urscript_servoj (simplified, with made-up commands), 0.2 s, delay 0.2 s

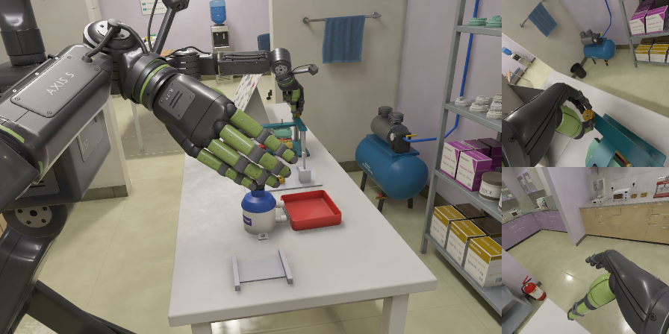R joints 93 80 -61 142 55 -106 141, 418 -344 328, 73 18 -66, 24 -97 0, 96, tips 15 -12 123, 21 106 124, 4 106 125, -13 107 122, -28 104 102. L joints 87 41 -88 48 54 -74 71, 654 484 119, 0 1 -100, -52 -86 -1, 17, tips 17 -29 124, 24 -62 125, 6 -61 125, -10 -43 56, -22 -42 51. Torso joints 434. Base. Camera 355 -784 497, 9 91 -41, 99 -13 -6
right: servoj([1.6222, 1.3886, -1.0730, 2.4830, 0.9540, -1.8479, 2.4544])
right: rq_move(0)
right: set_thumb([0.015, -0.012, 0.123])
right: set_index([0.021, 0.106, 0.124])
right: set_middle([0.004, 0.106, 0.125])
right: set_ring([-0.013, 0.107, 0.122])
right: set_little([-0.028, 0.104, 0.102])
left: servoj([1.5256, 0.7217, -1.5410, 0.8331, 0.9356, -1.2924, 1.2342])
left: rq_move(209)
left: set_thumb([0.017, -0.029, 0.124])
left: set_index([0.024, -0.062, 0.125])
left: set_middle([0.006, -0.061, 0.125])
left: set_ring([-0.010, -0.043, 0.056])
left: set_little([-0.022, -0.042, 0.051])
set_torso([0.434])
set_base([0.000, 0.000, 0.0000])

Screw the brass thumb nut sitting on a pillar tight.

left: servoj([1.5189, 0.7696, -1.5291, 0.8988, 0.9438, -1.2385, 1.1516])
left: rq_move(251)
left: set_thumb([0.016, -0.060, 0.111])
left: set_index([0.021, -0.045, 0.119])
left: set_middle([0.005, -0.045, 0.118])
left: set_ring([-0.010, -0.042, 0.056])
left: set_little([-0.021, -0.041, 0.051])
set_base([0.000, 0.000, 0.0001])
